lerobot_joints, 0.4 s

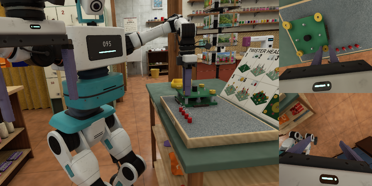R joints -3 109 24 117 -64 99 -147, 331 -386 218, 0 0 -100, 0 -100 0, 128. L joints 116 42 -114 110 -74 79 96, 428 188 103, 0 0 -100, 57 -82 0, 26. Torso joints 271. Base. Camera 707 -564 333, -56 78 -28, 82 57 -6
{"right_j1.pos": -2.8, "right_j2.pos": 108.7, "right_j3.pos": 23.6, "right_j4.pos": 116.6, "right_j5.pos": -63.8, "right_j6.pos": 98.9, "right_j7.pos": -146.8, "right_grip.pos": 100, "left_j1.pos": 116.4, "left_j2.pos": 42.5, "left_j3.pos": -114.2, "left_j4.pos": 109.5, "left_j5.pos": -73.5, "left_j6.pos": 78.7, "left_j7.pos": 96.3, "left_grip.pos": 20, "t1.pos": 271.4, "forward.pos": 0.0, "left.pos": 0.0, "turn_left.pos": 0.0}

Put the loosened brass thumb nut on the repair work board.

{"right_j1.pos": -2.8, "right_j2.pos": 108.6, "right_j3.pos": 23.6, "right_j4.pos": 116.7, "right_j5.pos": -63.9, "right_j6.pos": 98.9, "right_j7.pos": -146.8, "right_grip.pos": 100, "left_j1.pos": 120.0, "left_j2.pos": 41.4, "left_j3.pos": -118.4, "left_j4.pos": 109.5, "left_j5.pos": -71.1, "left_j6.pos": 76.1, "left_j7.pos": 150.6, "left_grip.pos": 0, "t1.pos": 272.2, "forward.pos": 0.0, "left.pos": 0.0, "turn_left.pos": 0.0}
